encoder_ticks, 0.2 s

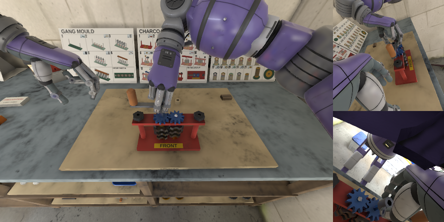R joints 127 18 -82 80 135 -102 -106, 431 13 187, -1 21 -98, -99 12 4, 15, tips 15 31 124, 25 61 125, 6 62 126, -10 43 56. L joints 147 72 -99 106 130 -76 -32, 429 228 218, -16 -6 -99, -35 94 0, 49, tips 15 -15 124, 23 -79 125, 6 -79 125, -10 -41 66. Torso joints 366. Base. Head 0 45. Camera 186 0 407, 71 0 -71, 0 -100 0
3487,2255,1116,2953,3586,887,842,15,15,31,124,25,61,125,6,62,126,-10,43,56,3721,2863,917,3254,3530,1180,1687,49,15,-15,124,23,-79,125,6,-79,125,-10,-41,66,366,0,0,2048,2047,2561

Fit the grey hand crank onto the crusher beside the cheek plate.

3471,2259,1114,2963,3572,897,836,0,16,56,114,22,48,120,5,47,118,-10,43,56,3721,2864,917,3254,3529,1180,1687,49,15,-15,124,23,-78,125,6,-79,125,-10,-41,65,366,0,0,2048,2047,2561
